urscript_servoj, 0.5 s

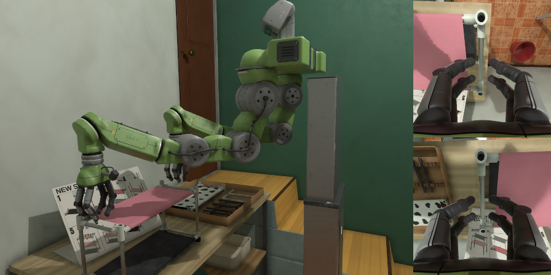R joints -45 14 65 36 116 152 72, 439 163 1042, 0 0 -100, 1 100 0, 24, tips 18 -20 146, 18 20 146, -18 20 146, -18 -21 147. L joints 47 22 57 35 61 -150 -76, 442 587 1041, 0 0 -100, 1 100 0, 24, tips 19 20 146, 18 -20 146, -18 -21 146, -18 20 146. Torso joints 774. Base. Camera -256 1183 1373, 47 -87 -14, -88 -47 -3
servoj([-0.7899, 0.2458, 1.1343, 0.6208, 2.0254, 2.6589, 1.2518]) # right
rq_move(207) # right
set_thumb([0.018, -0.020, 0.146]) # right
set_index([0.018, 0.020, 0.146]) # right
set_middle([-0.018, 0.020, 0.146]) # right
set_ring([-0.018, -0.021, 0.147]) # right
servoj([0.8213, 0.3753, 0.9939, 0.6127, 1.0713, -2.6100, -1.3313]) # left
rq_move(206) # left
set_thumb([0.019, 0.020, 0.146]) # left
set_index([0.018, -0.020, 0.146]) # left
set_middle([-0.018, -0.021, 0.146]) # left
set_ring([-0.018, 0.020, 0.146]) # left
set_torso([0.774])
set_base([0.000, 0.000, 0.0000])

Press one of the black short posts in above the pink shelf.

servoj([-0.7849, 0.2465, 1.1307, 0.6222, 2.0270, 2.6569, 1.2491]) # right
set_ring([-0.018, -0.020, 0.147]) # right
servoj([0.8195, 0.3666, 1.0053, 0.6118, 1.0754, -2.6149, -1.3253]) # left
set_index([0.018, -0.021, 0.147]) # left
set_middle([-0.018, -0.020, 0.147]) # left
set_ring([-0.018, 0.019, 0.147]) # left
set_base([0.000, 0.000, 0.0003])
